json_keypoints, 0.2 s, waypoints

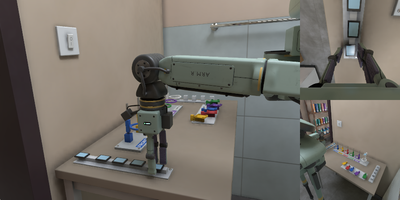R 541 352 34, 0 0 -100, 9 -100 0, 43. Base. Camera 313 834 324, 42 -88 -22, -90 -42 -5
{"arm": {"points": [540.5, 351.9, 154.1, 537.9, 383.4, 34.1, 543.4, 320.4, 34.1]}, "base": [0.0, 0.0, 0.000]}

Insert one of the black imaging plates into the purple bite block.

{"arm": {"points": [540.5, 351.8, 154.6, 538.8, 374.3, 34.6, 542.8, 329.3, 34.6]}, "base": [-0.1, -0.2, 0.000]}
